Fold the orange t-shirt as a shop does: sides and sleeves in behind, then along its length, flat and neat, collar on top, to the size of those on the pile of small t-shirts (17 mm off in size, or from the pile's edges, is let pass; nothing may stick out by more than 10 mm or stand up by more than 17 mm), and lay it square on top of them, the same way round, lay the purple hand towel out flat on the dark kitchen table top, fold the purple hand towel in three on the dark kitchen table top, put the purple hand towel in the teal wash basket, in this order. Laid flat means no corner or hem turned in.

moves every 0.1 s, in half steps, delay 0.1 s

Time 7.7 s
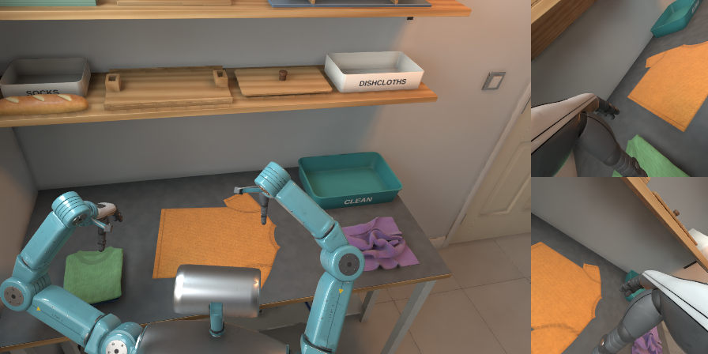C539 R514707466500600500513500599096t515488623i521606624m504606625e563703416 L400729453500600500487500401096t515512623i521394624m504394625e356737409

hold
B499498505
B498492518
B497485535
B495479549
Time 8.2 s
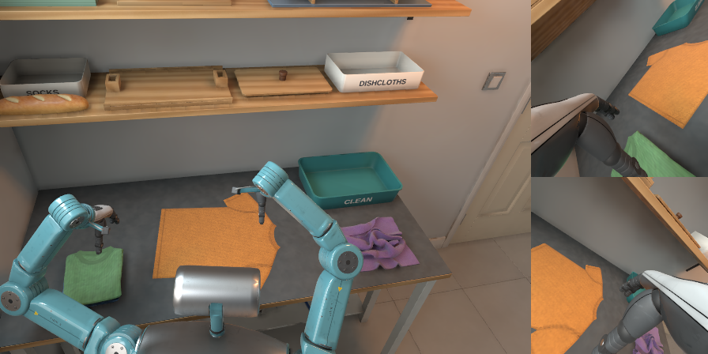C539 R511707466500600500509500600096t515488623i521606624m504606625e562703417 L397729450500600500491500400096t515512623i521394624m504394625e356737405

B494474559
B494472565
B494472565
B495474559
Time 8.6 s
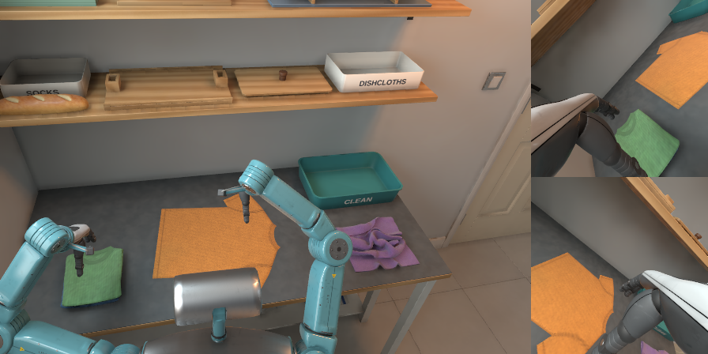C539 R495707466500600500488500599096t515488623i521606624m504606625e555703430 L387729426500600500512500401096t515512623i521394624m504394625e356737372

B496479548
B497485534
B498493518
hold
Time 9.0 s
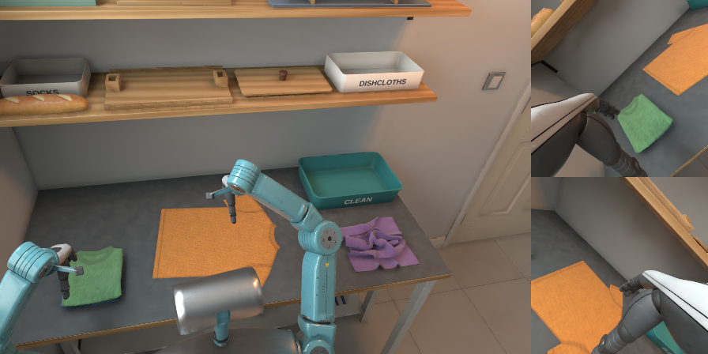C539 R487707465500600500477500597096t515488623i521606624m504606625e550703435 L384729413500600500523500403096t515512623i521394624m504394625e359737356

hold
hold
hold
hold
hold
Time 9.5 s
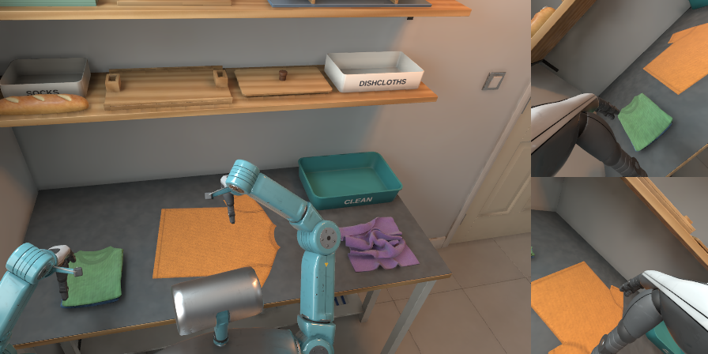C539 R487707465500600500477500597096t515488623i521606624m504606625e550703435 L384729413500600500523500403096t515512623i521394624m504394625e359737356

R501502502 L501502502
Re507494502 Le498496490
R498502501e511488500 L500502500e499490481
R499502498e513484501 L499502498e499486475
Re513484501 Le499486473
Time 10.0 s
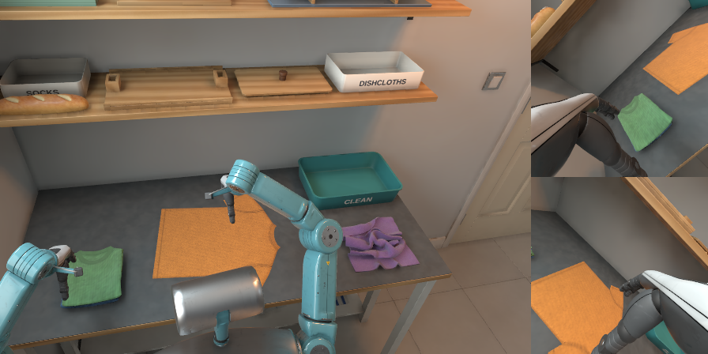C539 R487707465500600500477500597096t515488623i521606624m504606625e551701435 L384729413500600500523500403096t515512623i521394624m504394625e359736354

Re515482501 Le499482473
Re515478499 Le500480470
R500500500e514478497 L500500500e502478470
Re512480498 L500500500e500480472
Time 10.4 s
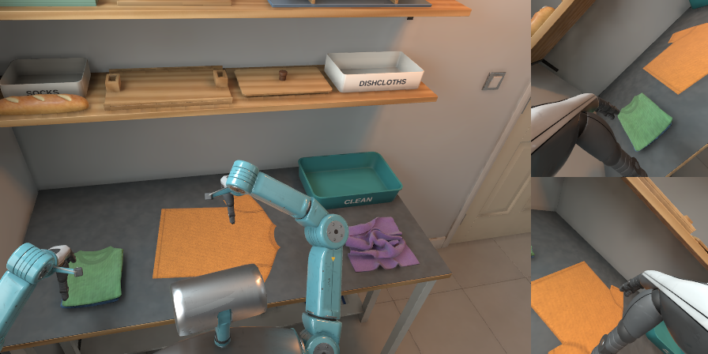C539 R487707465500600500477500597096t515488623i521606624m504606625e555696435 L384729413500600500523500403096t515512623i521394624m504394625e359731346

R501500502e512480498 Le501480474
R499492498e499496496
hold
hold
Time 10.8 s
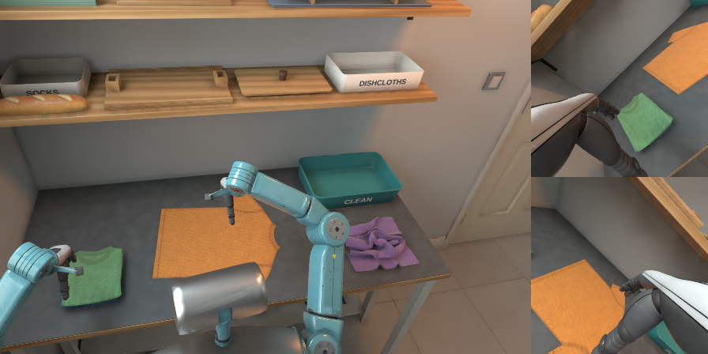C539 R487707465500600500477500597096t515488623i521606624m504606625e555696435 L384729413500600500523500403096t515512623i521394624m504394625e359730346

hold
hold
R507506495500502500500t500502501i500498501m500497500 L510498516500506500500t500498501i500502501m500503500
R516516490500504500500t500508501i500492501m500492500 L521498533500512500500t500492501i500508501m500508500
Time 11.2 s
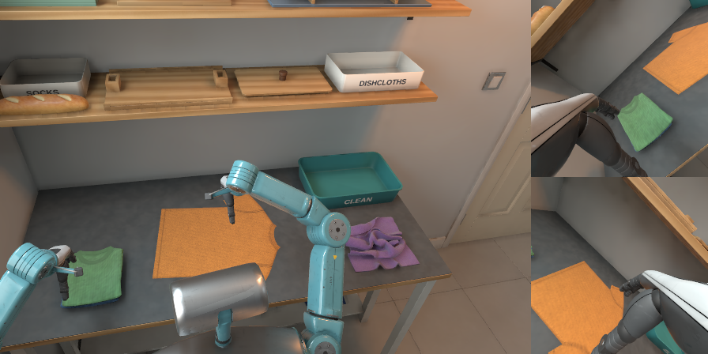C539 R487708465500600500477500597096t515488623i521605624m504606625e556696435 L384729415500600500521500402096t515512623i521395624m504394625e359730347

R521524492500506500500t500511501i500489501m500488500 L528502547500514500500t500489501i500511501m500512500
R521528492500508500500t500512500i500488500m500488500 L530504553500516500500t500488500i500512500m500512500
R522530490500508500500t500512500i500489500m500488500 L533506554500518500500t500488500i500511500m500512500
R526534488500508500500t500512500i500489500m500488500 L536508557500520500500t500488500i500511500m500512500
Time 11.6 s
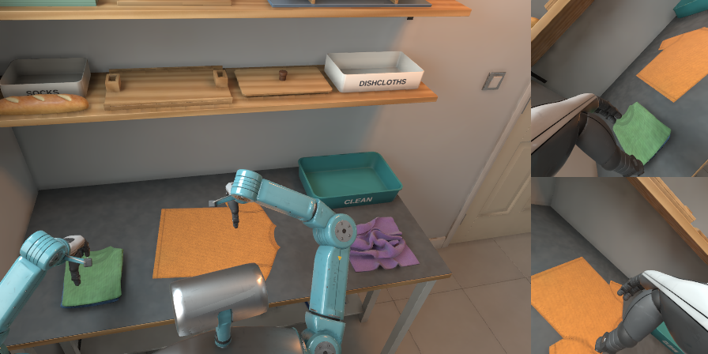C539 R491713463500600500482500598076t515501624i521592625m504592625e560698436 L390730424500600500511500401075t515499624i521408625m504408625e360727352

R526538488500510500500t500514500i500488500m500488500 L539512560502522499500t500486500i500512500m500512500
R526544488499510498500t500512500i500489500m500488500 L542514561502524499500t500488500i500511500m500512500
R523548487497510499500t500506500m500493500 L541518559500524500500t500494500m500507500
R525550487498512501500t500507499i500495499m500497499 L543520559500526500500t500493499i500505499m500503499e511492543
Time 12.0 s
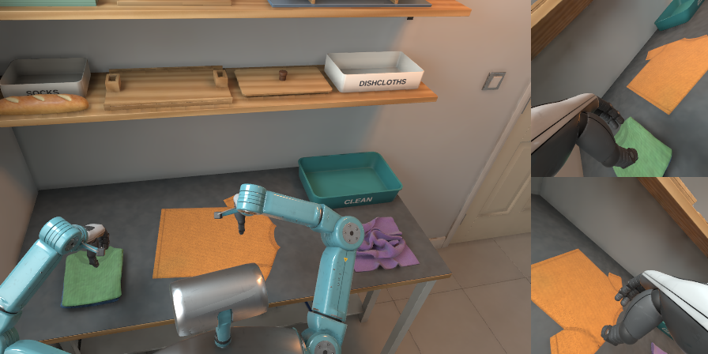C539 R497723460500600500490500599044t515517624i521576626m504576625e567702438 L399733439500600500492500400044t515483624i521424626m504424625e362724365

R523552487500512500500t500499500i500498500m500498500 L544524556502528499500t500501500i500502500m500502500e513494540
R523554487500510500500t500503500i500497500m500497500e528506494 L543528554502528499500t500497500i500503500m500503500e513498542
R521558488500512500500t500508499i500494499m500497500e527498488 L542532551500526500500t500492499i500506499m500503500
R519558487500512500500t502523495i500485497m500493498e519502493 L544532544500528500500t502477495i500515497m500507498
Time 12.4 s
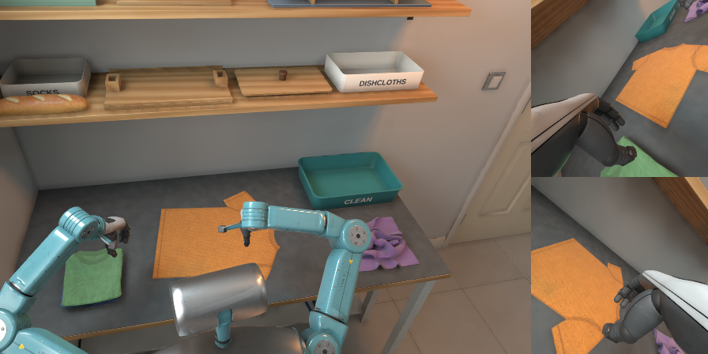C539 R501733458500600500497500600039t515520624i521573625m504574625e572705438 L407738449500600500474500403038t515480624i521427625m504426625e364723372

R515560488500512500500t500501500i500499500m500499500e512514504 L542538538502528499500t500499500i500501500m500501500
R513560489498512501500t499493502i500505502e507518508 L538540535502528499500t499507502i500495502
R510560488498512501500e503518509 L538540529500526500500
R507560489500510500500t500495501e502516510 L536542523499526498500
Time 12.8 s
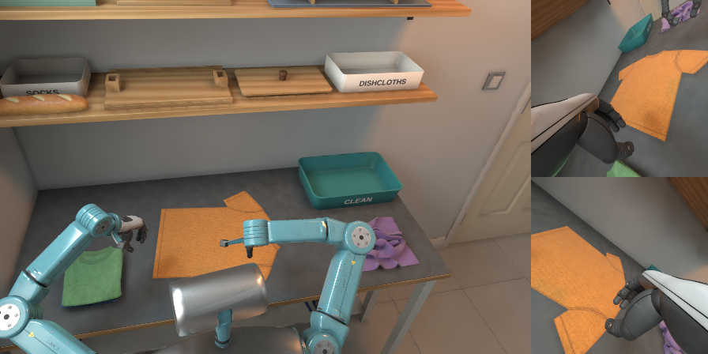C539 R505746455500600500507500600031t515524624i521570626m504572625e575707438 L416746457500600500455500411031t515476624i521430626m504428625e367725380

R505558490499508498500 L534542517499526498500t500502500i500499500
R503554490499506498500i500501499 L530542512500522500500
R503554490 L529544509500514500500
R502554493 L528550507502508499500
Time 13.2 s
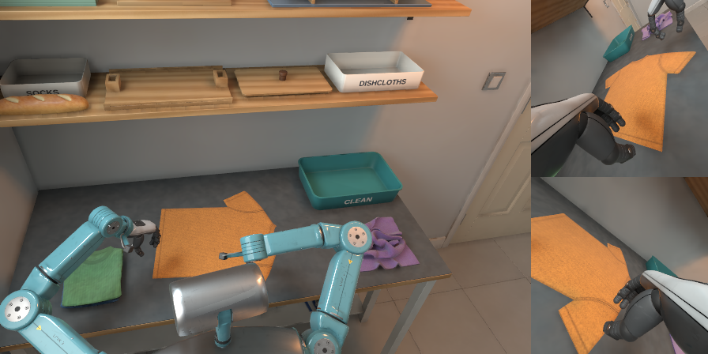C539 R506760453501600500512500599035t515522625i521572625m504572625e575712441 L424757461500600499439499420035t515479624i521428626m504428625e369730387

R502550493 L525556504
R500546494 L520562503
R500540494 L517558500e499516503
R500534496 L515550499
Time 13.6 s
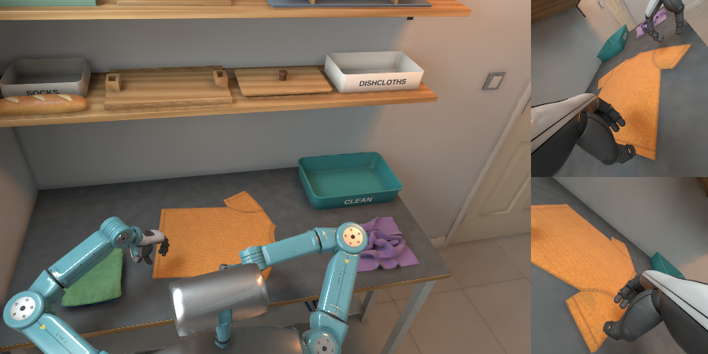C539 R506769452501600500512500599035t515522625i521572625m504572625e574715443 L428768462500600500438500421035t515479624i521428626m504428625e369734388

R499520498 L508530499
R499508498
hold
hold
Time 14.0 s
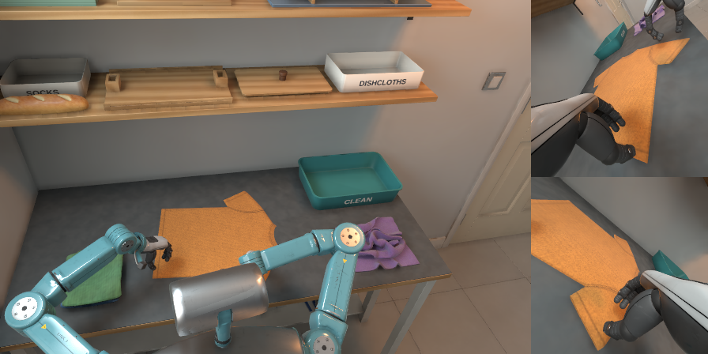C539 R506773451501600500512500599035t515522625i521572625m504572625e573718444 L430773462500600500438500421035t515479624i521428626m504428625e369735389

R501506502 L501506502
R501514502 L501514502
R501522502e501502502 L501522502
R501524502e497508503 L499524503
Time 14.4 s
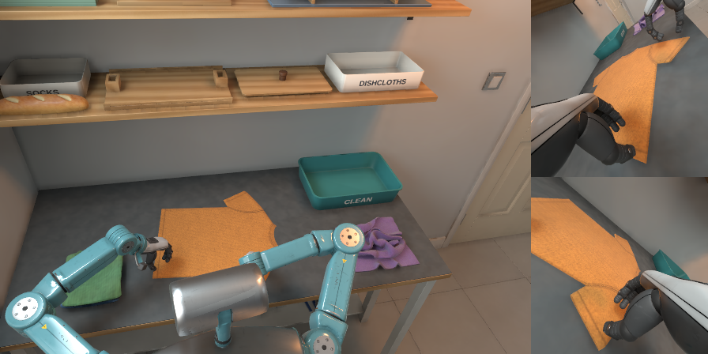C539 R506775452501600500512500599035t515522625i521572625m504572625e573719445 L430775462500600500438500421035t515479624i521428626m504428625e369736389

R501524502e500510504 L499526503
R501524502e498512505 L501524502
R500522500 L501522502
R501520502 L501518502
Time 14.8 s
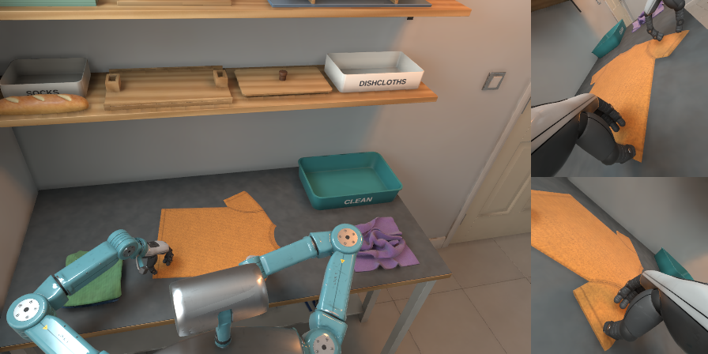C539 R506781452501600500512500599035t515522625i521572625m504572625e573721446 L430781463500600500438500421035t515479624i521428626m504428625e369739389

L500510500
hold
hold
hold
R500502500
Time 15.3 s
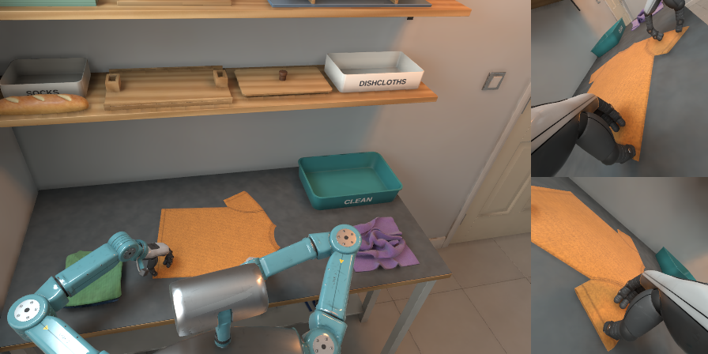C539 R506782452501600500512500599035t515522625i521572625m504572625e573722446 L430782463500600500438500421035t515479624i521428626m504428625e369740389

R500504500 L500504500
R500506500 L500506500
R500506500 L500506500
R500504500 L500506500
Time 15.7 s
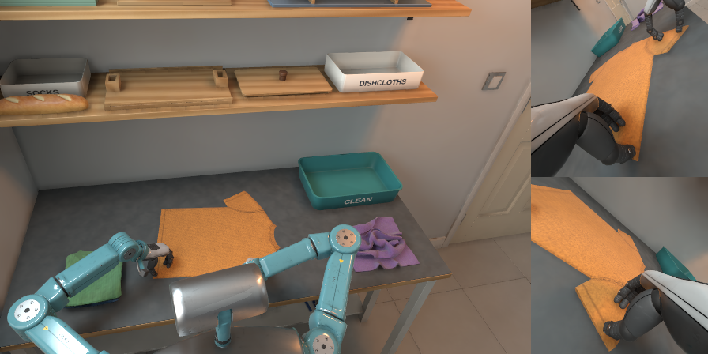C539 R506783452501600500512500599035t515522625i521572625m504572625e572722446 L430783463500600500438500421035t515479624i521428626m504428625e369740389

R500504500 L500508500
R500506500
R500508500 L500508500498500501500
hold
R500506500t500499500 L500506500i500499500m500499501
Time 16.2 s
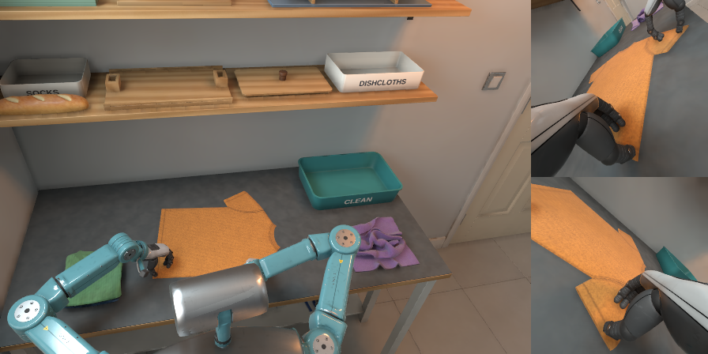C539 R506784452500600500512500599036t515522624i521573625m504572625e572723446 L430783463500600500438501421036t514479624i521428626m504428625e369740389

R500504500i500499501 Lt501499500
hold
Li500499500
hold
Rm500500501 Lt501499500
Rt500499500 Li500498500
Ri500499499 Lt502499500m500498501
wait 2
Li500499500m499498500
hold
Lt501500500
Ri500501500 L500506500m500498501
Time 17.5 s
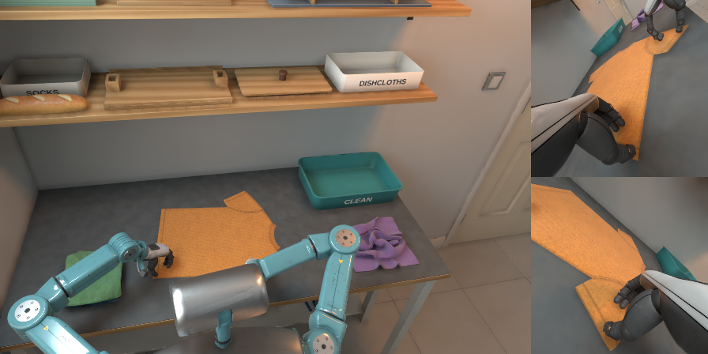C539 R506784452501600500512500599036t515522624i521572625m504572625e572723446 L430783463500600500438500421036t515478624i521428625m504428625e369740389

Rm500500499
hold
Rt500498500
hold
Rt500503500i500497500m500497500 Lt500496500i500502500m500503500
R501504504i500496500m500496500 L501506502t500495500i500504500m500505500
R502506506t500504500 L503508503
R500506506t500504500i500496500m500496500 L504508505t500495500i500504500m500505500
R500506506t500501500i500496500m500496500 L504506505t500495500i500504500m500505500
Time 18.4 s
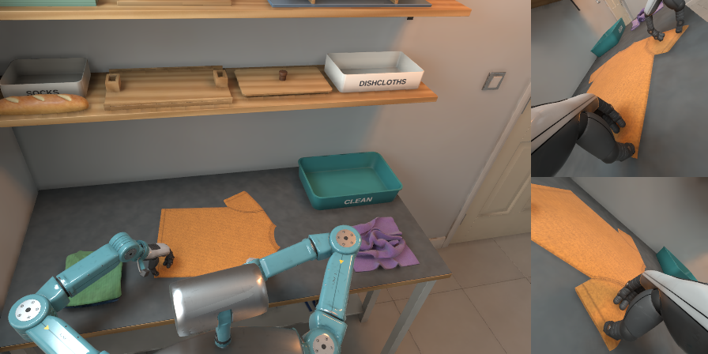C539 R506784453500600500512500599032t515522624i521569625m504569625e573723446 L430783463500600500438501421030t515476625i521431625m504431625e369740389

R501506508i500496500m500496500 L504508505t500494500i500504500m500505500
R503506508i500496500m500496500 L504508505t500494500i500504500m500505500
R503506508t500501500i500496500m500496500 L502508506t500493499i500504500m500505500
R501506508i500496500m500496500 L502508506t501498499i500504500m500505500
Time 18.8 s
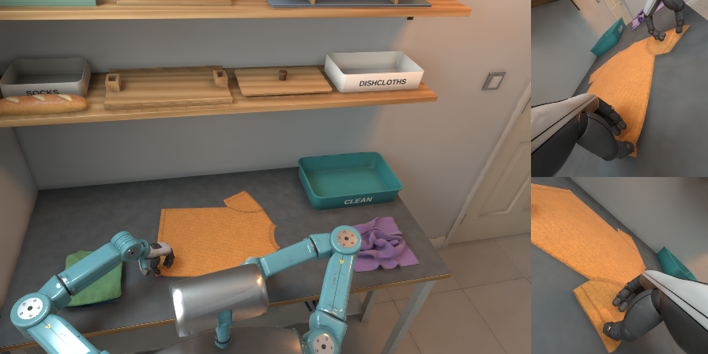C539 R506784454500600500512500599029t515520625i521564625m504563625e573723446 L431783464500600500438500421020t515472625i521436625m504437626e370740391

R501506508i500496500m500496500 L504508505i500504500m500506500
R503506508i500496500m500496500 L504506505i500504500m500505500
R503506508i500496500m500496500 L502506506i500504500m500505500
R502504506i500496500m500496500 L501508504i500504500m500506500
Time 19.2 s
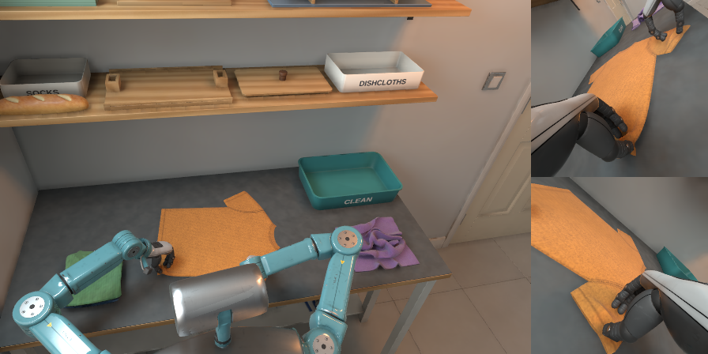C539 R507783455500600500512500599025t515518625i521559625m504558625e574724446 L432783466500600500438500421014t515472624i521442625m504443625e370740392

Ri500496500m500496500 L501508502i500504500m500505500
R501506502i500495500m500496500 Li500504500
Ri500495500m500496500 Li500504500m500500499
Ri500494499m500496500 Li500504500
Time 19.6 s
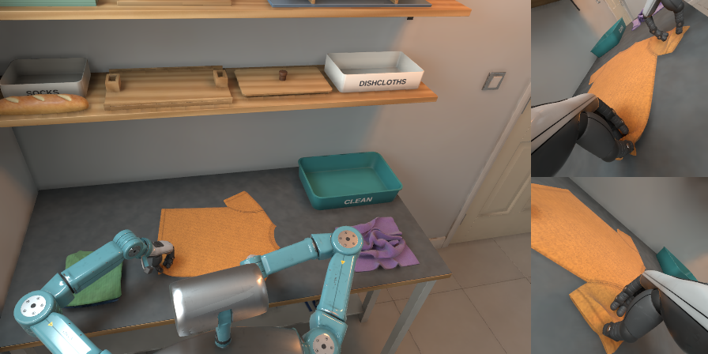C539 R507783456500600500512500599020t515519625i521555626m504554625e574724446 L433783466500600501438501421010t515472624i521446625m504447625e371740392

R500506500500500500500i500493499m500495500 Li500505500m500499500
Ri500494499m500495500 Li500506499
Ri500494499m500495500 Lt500497500i500505499
Rt501516497i499493497m500498498 Lt501483496i499511495m501505498
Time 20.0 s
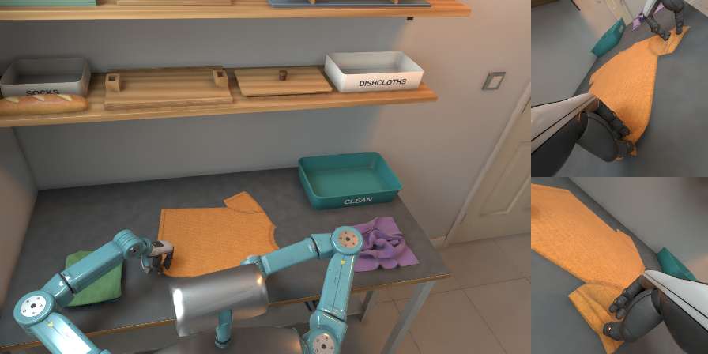C539 R507783456500600500512500599014t514520625i521549625m504548625e574724446 L433783466500600501438501421008t515471624i521450625m504446625e371740392

Rt503529493i498486494m501494496 Lt503471490i498517492m501509496
Rt504538486i497481490m501491494 Lt504466485i498520489m501511494
Rt504531487i498482490m501491495 Lm500508496
Rt504531487i497481489m501491496 Li497521489m500507497
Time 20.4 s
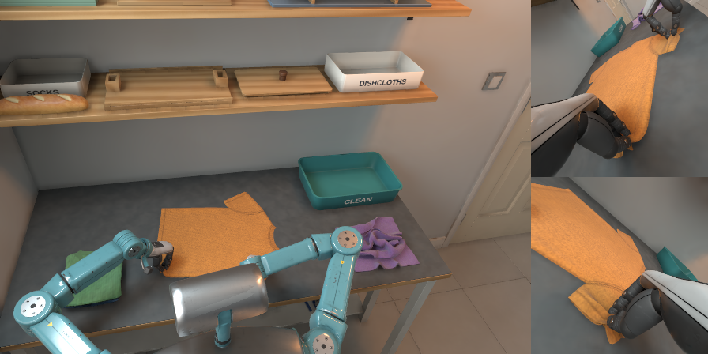C539 R507784456500600500512500599000t515532623i521544624m504544623e574724446 L432784466500600500438500421000t514463623i521453625m504452623e371740392

Rt504532486 Lt505470486m501508497
Rt505532486 Li497522488
Rt505532486 Lt505469485i497523487m500509496
Lt504468485m499510495
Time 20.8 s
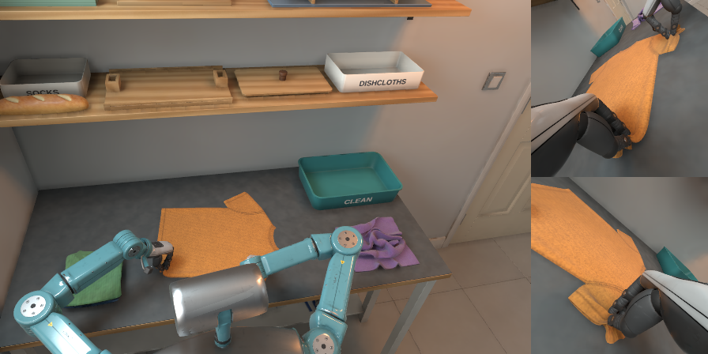C539 R507784456500600500512500599000t515533623i521545624m503544623e574724446 L432784466500600500438500421000t515463623i521453625m506452624e371740392

Rt505533485
Rm502491495
Lt505468485
hold
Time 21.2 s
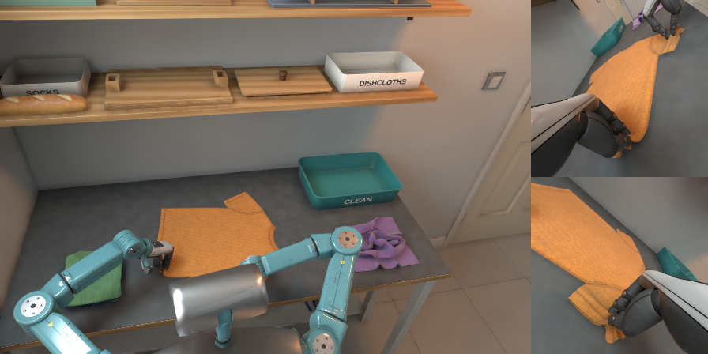C539 R507784456500600500512500599000t514534623i521545624m504545624e574724446 L432784466500600500438500421000t515463623i521453625m503454623e371740392

hold
R500492506500498500500 L499502503500492500500
R500482511500496500500 L500498504500486500500t505467484
R499476513500494500500 L498494505500482500500
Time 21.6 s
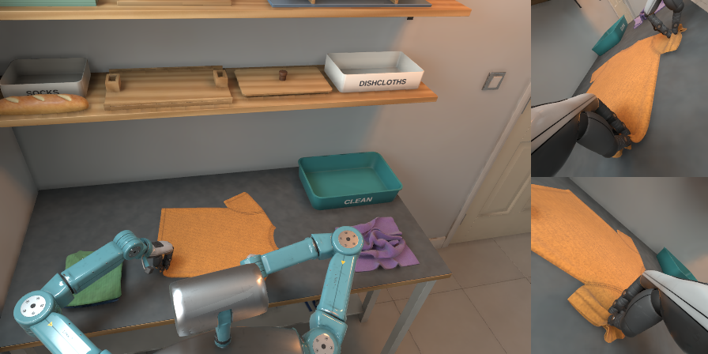C539 R507783456500600500511500599000t514534623i521545624m505545624e574724446 L432784466500600500441500419000t515463623i521453625m503454623e371740392

R499472515500494500500 L500492504500480500500
R498470518500494500500 L498490507500478500500
R498470522500492500500 L499490509500478500500
R497470527500492500500 L499490509500476500500
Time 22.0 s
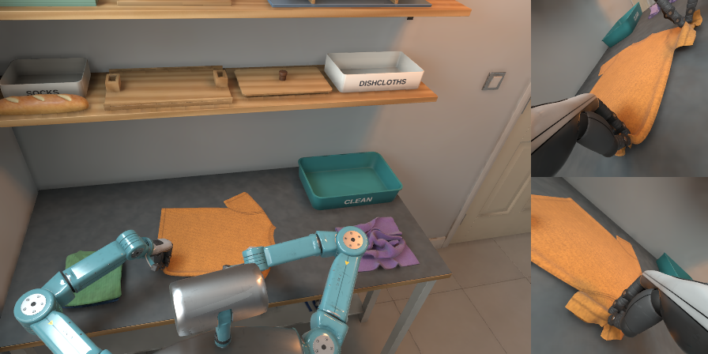C539 R506777460500600500506500600000t514534623i521545624m505545624e577722444 L432782467500600500454500411000t515462623i521452625m503454623e371739393

R496470529500492500500 L500488511500476500500
R495470534500492500500e508488493 L499488513501474502500
R497470537501492502500e508488493 L497490514501472502500
R496472542503490501500 L497490514500472500500
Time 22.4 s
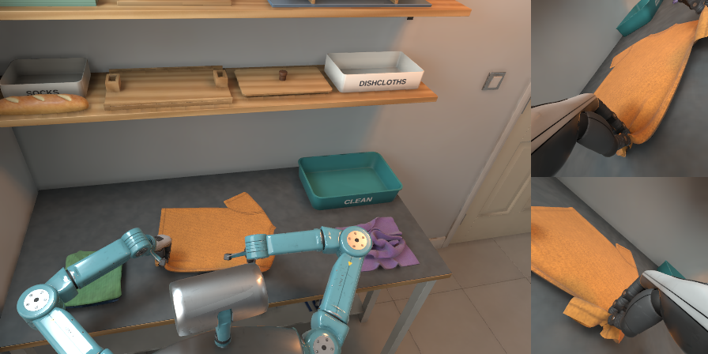C539 R505770467500600500501500600000t514534623i521545624m505545624e579720443 L432779470500600500472500404000t515462623i521452625m503454623e373737394

R496478546502490499500 L497492516500472500500
R495480549500490500500 L498492518500470500500e516484515
R495482549500490500500 L498494518500470500500e520482518
R494486553501490502500 L496494518500470500500m502508496
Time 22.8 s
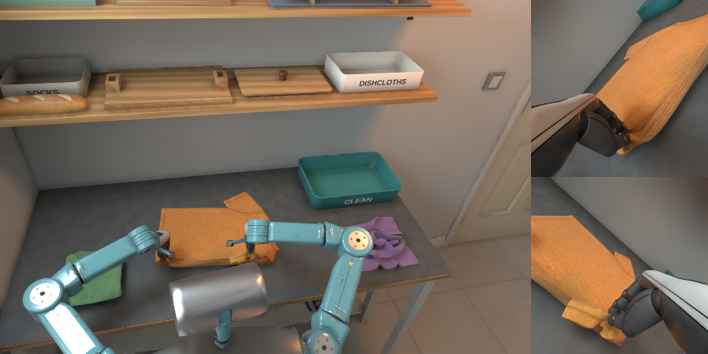C539 R504765477500600500493500600000t514534623i521545624m505545624e579719442 L431777473500600500493500400000t516462623i521452625m503454623e376734398

R493494556500490500500 L497498520500470500500
R493498556502490499500 L497496520501468502500m501509495
R494502553502490499500 L496498518501468502500
R494508553501492502500 L497500520500470500500
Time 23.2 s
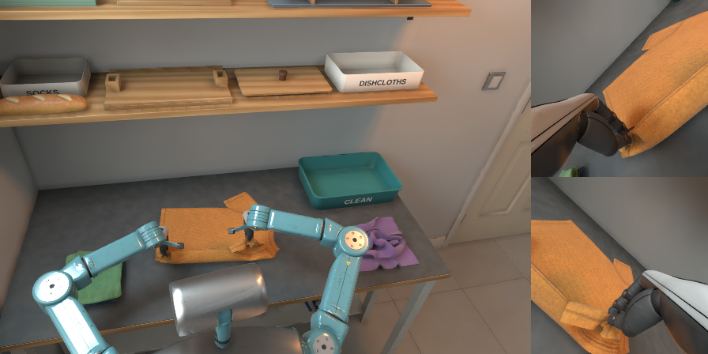C539 R503764490501600500485500599000t514534623i521545624m505545624e577722444 L430776478500600500519500402000t517462623i521452625m506453624e381731403

R494512553501492502500e489506506 L499504520500470500500
R495516549500490500500e486506507 L498506518501470502500
R495518544502490499500 L497506516501472502500
R496524542502490499500 L497506514500472500500i497523487
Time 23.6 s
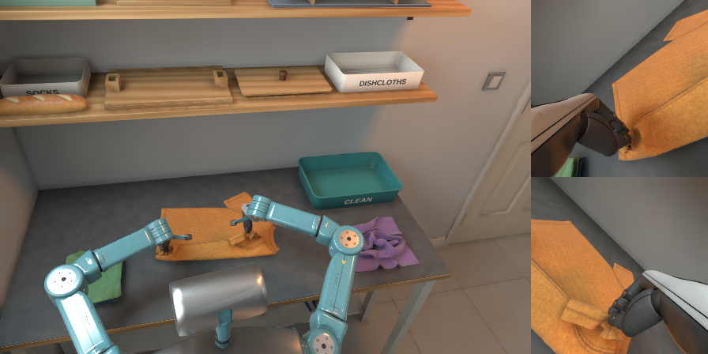C539 R501766499500600500479500598000t514534623i521545624m505545624e574723446 L430777481500600500538500407000t517462623i521452625m505454624e385731407

R496526540501492502500 L497508514500472500500
R496526536501492502500 L496508512500474500500
R497528531500492500500 L498508511500474500500
R497528527500492500500 L499510509500476500500e525496516
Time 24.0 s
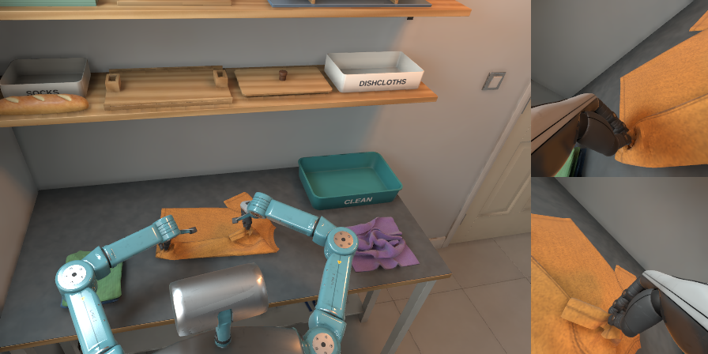C539 R500772508500600500473500596000t514534623i521545624m505545624e572727448 L429779484500600500556500417000t518462623i521452625m505454624e390731411

R498528522500492500500 L501510508501478502500
R499528520502494499500 L500508506501478502500
R498526518503494501500 L498508505500480500500
R499526513501494502500 L498508505500482500500
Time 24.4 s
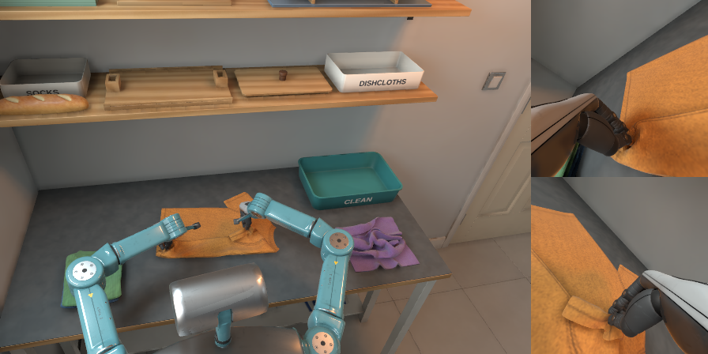C539 R500778512500600500468500595000t514534623i521544624m505545624e570731449 L429781486499600500569500428000t518462623i521452625m505455624e395731414

R500522511500494500500 L501508504500484500500
R500514506 L501506502500490500500
L500502500
R500500500
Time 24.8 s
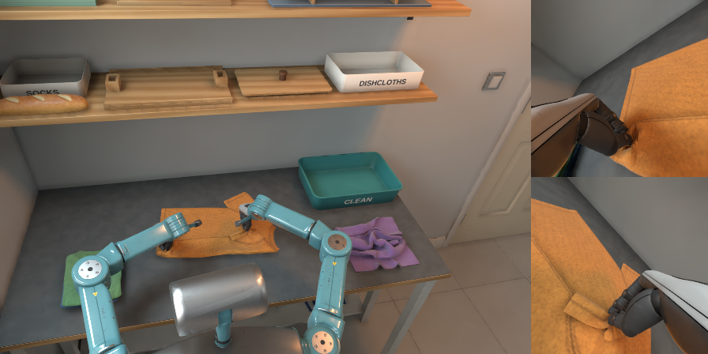C539 R500782514500600500464500593000t514534623i521544624m505545624e569734450 L429782486500600500576500434000t518461623i521452625m505459621e398732416

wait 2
Lm500501500
hold
Rt505531487 Lt501470485
Rt504525490i498488493m500496496 Lt500477490i498516492m500495502
Rt502506498i500507500m499512501 Lt498496498i500497499m500485504
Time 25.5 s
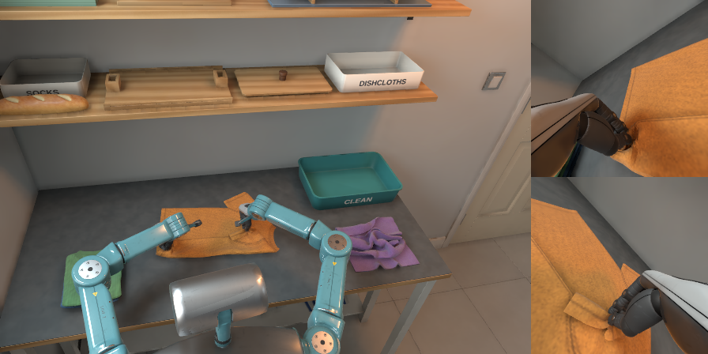C539 R500781514500600500464500593000t514535623i521545624m505545625e569734450 L429782486500600500575500434000t518461623i521452625m505462620e398732416

Rt501489501i500522502m500520501 Lt497514501i501481501m499473506
Rt502485501i500525501m500523501 Lt498519502i500479500m499472504
Rt501484501i500521500m500517500 Lt499519501i500481499m499482501
Rt500493501i500509500m500508500 Lt500509500i499491499m500491499
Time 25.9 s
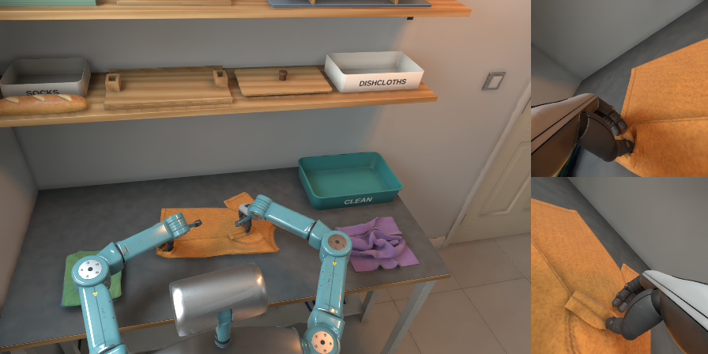C539 R500781514500600500464500593032t515523624i521570625m504570625e569734450 L429782487500600500575500434031t515477625i521430625m504431625e398732416

Ri500502500 Lt500502500i500497500m500497500
Li500500501
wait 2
R500498500 L500498500
hold
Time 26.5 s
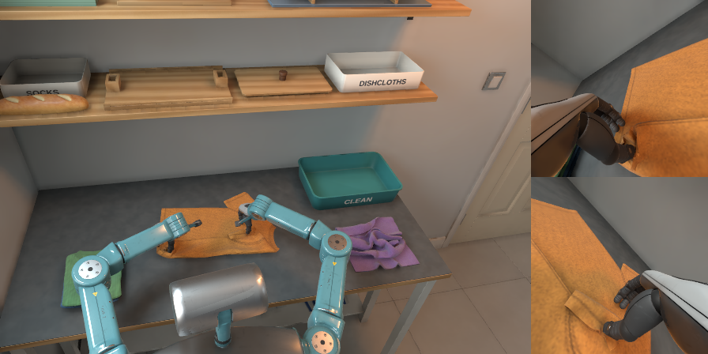C539 R500781514500600500464500593036t515521625i521573625m504572625e569734450 L429782486500600500575500434036t515479625i521427626m504428625e398732416

R500496500 L500496500
R500496500 L500496500
R500494500 L500496500
R500494500 L500494500
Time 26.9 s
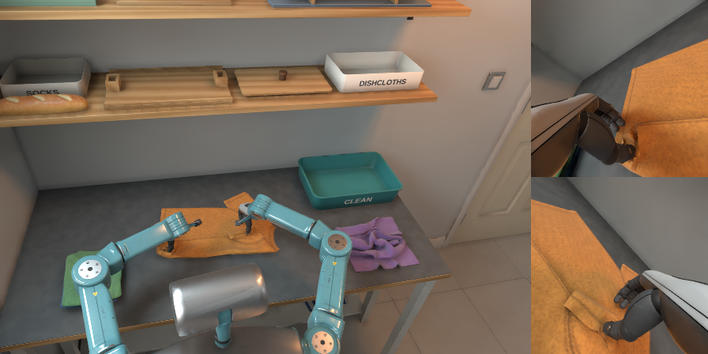C539 R500781514500600500464500593036t515521625i521573625m504572625e569734450 L429781486500600500575500434036t515479625i521427626m504428625e398732415

R500488500 L500488500
R500480500 L500480500
R497472499 L500472500
R497468499e495478498 L500466500
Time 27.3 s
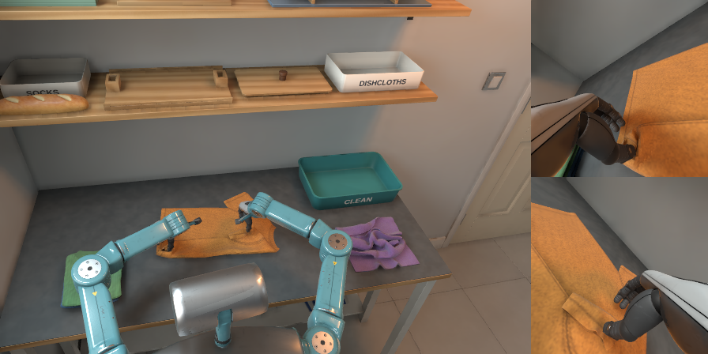C539 R500777514500600500464500593036t515521625i521573625m504572625e569732450 L429778486500600500575500434036t515479625i521427626m504428625e398730415

R500462500 L501462502
R500460500 L501460502
R500458504 L500460504
R499458509 L496458508e513474500
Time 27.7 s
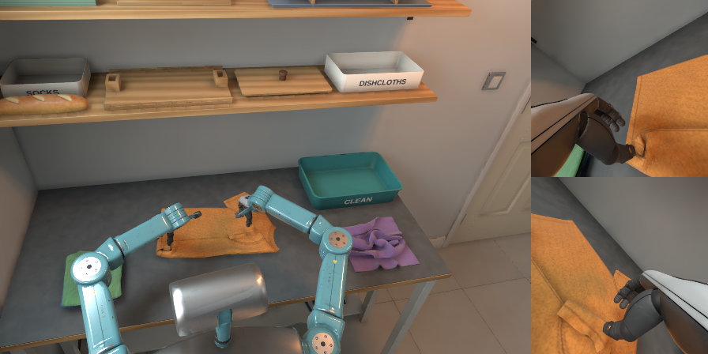C539 R499769514500600500464500593036t515521625i521573625m504572625e568728449 L429769487500600500575500434036t515479625i521427626m504428625e400726415

R499460513 L499460513
R497460516 L498460518
R495464521 L497466520
R496468523 L497468520
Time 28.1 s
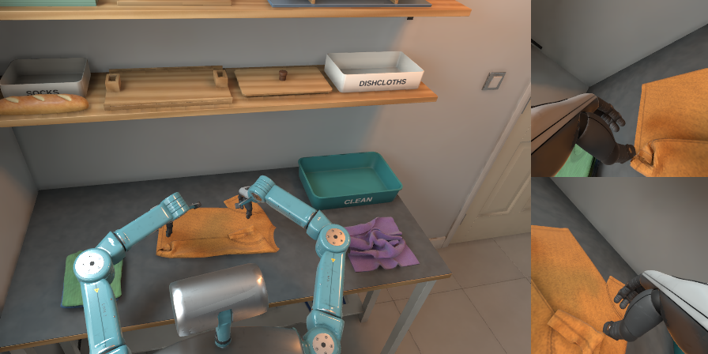C539 R499761517500600500464500593036t515521625i521573625m504572625e565725449 L428762489500600500575500434036t515479625i521427626m504428625e402723415

R496472518 L499472520500500500500
R497478516 L498478518
R498488511 L498486511
hold
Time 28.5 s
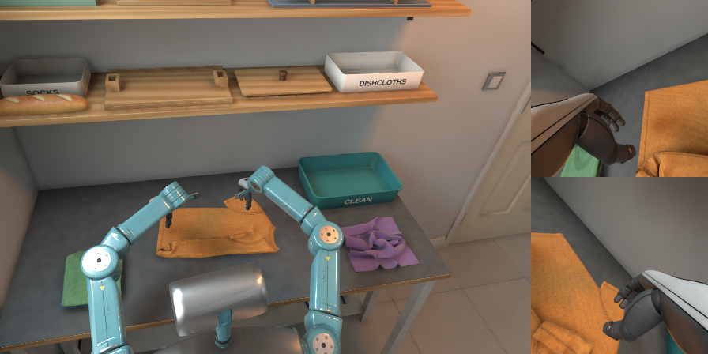C539 R498755521500600500464500593036t515521625i521573625m504572625e558723449 L428755494500600499575500434036t515479625i521427626m504428625e408721417

R501498502
hold
R500500500
B507499500
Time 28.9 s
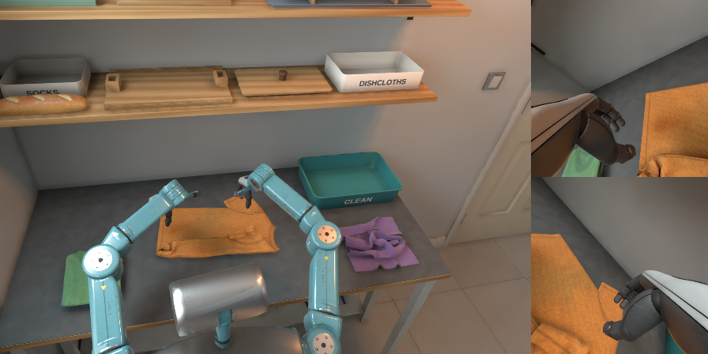C539 R498755522500600500464500593036t515521625i521573625m504572625e558723449 L428755494500600500575500434036t515479625i521427626m504428625e408721417

B521497499
B536494499
B547492499
B550492499
